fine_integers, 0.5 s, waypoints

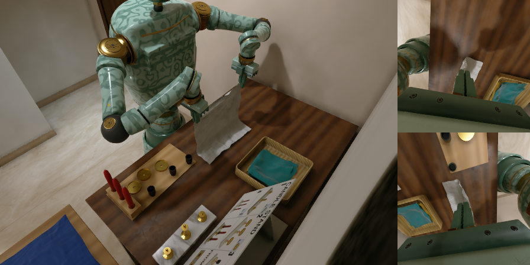R 382 -125 213, -3 15 -99, -100 1 4, 2. L 384 185 215, -4 -3 -100, 100 1 -4, 2. Base. Camera 897 -651 897, -48 50 -72, 74 67 -2
38220,-12508,21253,-21391,21758,2032,190,38370,18479,21467,-21996,-22314,708,176,0,0,0

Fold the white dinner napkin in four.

34498,-12445,17136,-21701,22203,2837,524,34628,18565,17378,-21686,-21855,1469,245,6,31,4
